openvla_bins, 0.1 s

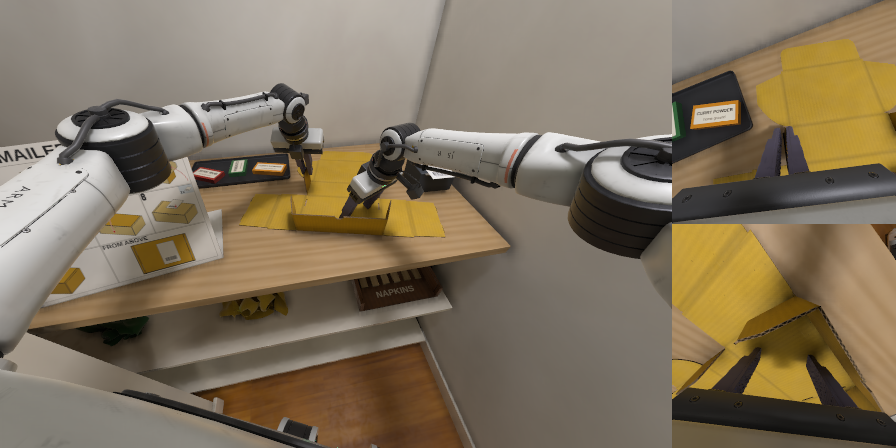R 58 -38 643, -25 45 86, -76 46 -46, 84. L -93 -174 718, 4 31 95, 100 6 -6, 10. Base. Head 13 45. Camera 1296, 0 -71 -71

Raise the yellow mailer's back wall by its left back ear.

128 128 128 128 128 128 167 128 128 128 129 128 128 16 128 128 128 128 128
